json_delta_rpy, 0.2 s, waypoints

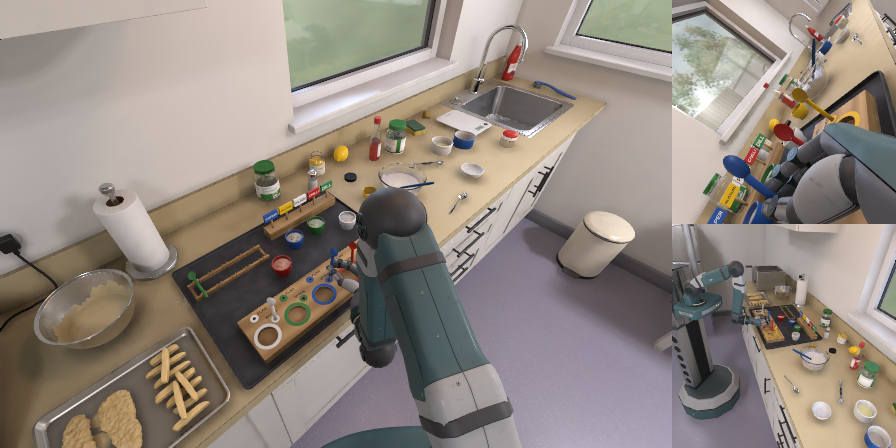R 540 162 85, 62 78 8, 78 -60 -16, 4, tips 15 36 125, 24 55 126, 6 56 126. Base. Head -2 44. Camera 22 171 752, 71 -2 -70, -3 -100 0

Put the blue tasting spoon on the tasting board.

{"arm": {"position": {"x": -2.7, "y": 3.0, "z": -3.5}, "rotation": {"roll": -4.3, "pitch": -1.2, "yaw": 0.6}, "grip": 0.00, "thumb": {"thumb_x": -1.1, "thumb_y": 7.3, "thumb_z": -2.1}, "index": {"index_x": -0.7, "index_y": -2.9, "index_z": -1.0}, "middle": {"middle_x": -0.5, "middle_y": -3.8, "middle_z": -2.1}}}
